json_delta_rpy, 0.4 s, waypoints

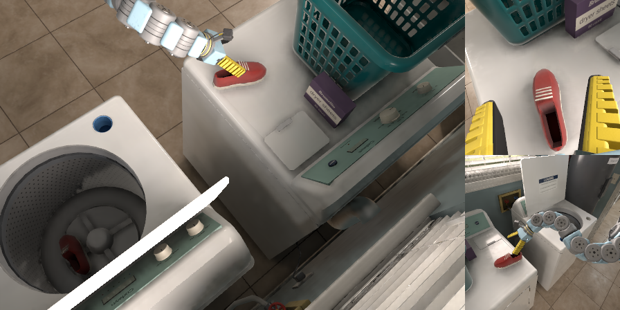R 714 41 1078, 65 39 -65, 51 -86 0, 92. Base. Camera 750 -690 2139, 2 37 -93, 97 21 10

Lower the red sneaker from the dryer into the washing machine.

{"arm": {"position": {"x": 27.4, "y": 24.7, "z": -100.0}, "rotation": {"roll": -4.2, "pitch": 6.9, "yaw": 0.4}}, "base": {"forward": -0.2, "left": -0.3, "turn_left": 0.0}}
